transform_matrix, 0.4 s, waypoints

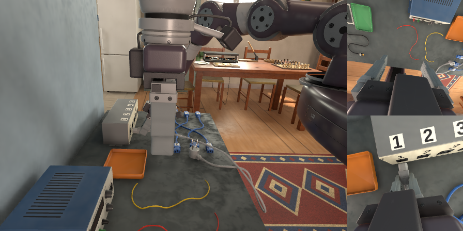R 500 -547 49, 46 -1 -89, 1 -100 2, 23. L 412 -35 299, 0 0 -100, 0 -100 0, 94. Camera 407 274 444, -2 -93 -37, -100 1 4
right matrix: 0.889 0.011 0.458 0.500 0.019 -1.000 -0.013 -0.547 0.458 0.020 -0.889 0.049; gripper: 0.023
left matrix: 1.000 0.000 -0.002 0.412 0.000 -1.000 0.002 -0.035 -0.002 -0.002 -1.000 0.299; gripper: 0.094

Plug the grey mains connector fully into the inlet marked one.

right matrix: 0.888 0.011 0.459 0.513 0.019 -1.000 -0.014 -0.547 0.459 0.022 -0.888 0.046; gripper: 0.001
left matrix: 1.000 0.000 -0.001 0.412 0.000 -1.000 0.001 -0.034 -0.001 -0.001 -1.000 0.299
